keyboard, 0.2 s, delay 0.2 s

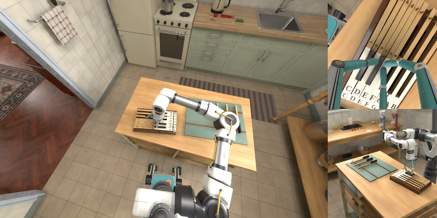R -54 832 334, -12 99 4, 9 -3 100, 13, tips 0 -17 197, 7 7 197, -8 8 196. Base. Camera 908, 0 88 47, 100 0 0

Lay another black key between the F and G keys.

> d34 r7 w2 e6 l1 z13 index 3 0 1
